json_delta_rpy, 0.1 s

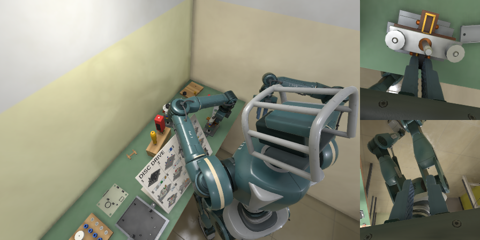R 321 -235 195, -47 18 -87, -36 -93 0, 20. L 429 -38 116, 11 9 -99, 63 -78 0, 7. Base. Camera -100 368 958, 57 -18 -80, -31 -95 -1

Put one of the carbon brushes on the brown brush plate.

{"left": {"position": {"x": 0.8, "y": 0.9, "z": -0.4}, "rotation": {"roll": 0.0, "pitch": 0.0, "yaw": -0.3}, "grip": 0.00}}
